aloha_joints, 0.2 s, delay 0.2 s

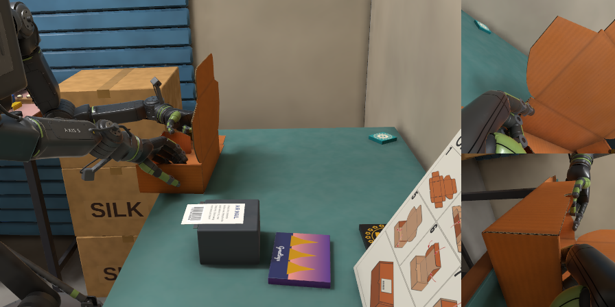R joints 69 38 -102 101 23 -19 -5, 513 -32 824, 70 9 -71, -9 100 4, 45, tips 15 23 124, 21 88 125, 4 79 126, -13 68 122, -27 67 109. L joints 4 16 13 85 93 -60 1, 496 210 853, 13 -97 -19, -99 -13 -2, 50, tips 21 -10 123, 16 -106 124, 6 -44 75, -10 -40 66, -21 -39 60. Torso joints 417. Base. Camera 759 -1042 1297, -10 92 -38, 99 9 -5
[0.077, 0.284, 0.229, 1.491, 1.626, -1.040, 0.025, 0.52, 0.021, -0.010, 0.123, 0.016, -0.106, 0.124, 0.006, -0.044, 0.075, -0.010, -0.040, 0.066, -0.021, -0.039, 0.060, 1.199, 0.668, -1.774, 1.769, 0.395, -0.333, -0.084, 0.47, 0.015, 0.023, 0.124, 0.021, 0.088, 0.125, 0.004, 0.079, 0.126, -0.013, 0.068, 0.122, -0.027, 0.067, 0.109, 0.417, 0.000, 0.000, 0.000]

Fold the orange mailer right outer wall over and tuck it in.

[0.078, 0.279, 0.227, 1.476, 1.627, -1.043, 0.015, 0.54, 0.016, -0.009, 0.123, 0.013, -0.108, 0.122, 0.006, -0.044, 0.075, -0.010, -0.040, 0.066, -0.021, -0.039, 0.060, 1.187, 0.638, -1.763, 1.782, 0.356, -0.458, -0.085, 0.31, 0.016, 0.036, 0.121, 0.021, 0.079, 0.125, 0.004, 0.074, 0.124, -0.013, 0.077, 0.122, -0.027, 0.079, 0.109, 0.417, 0.000, 0.000, 0.000]
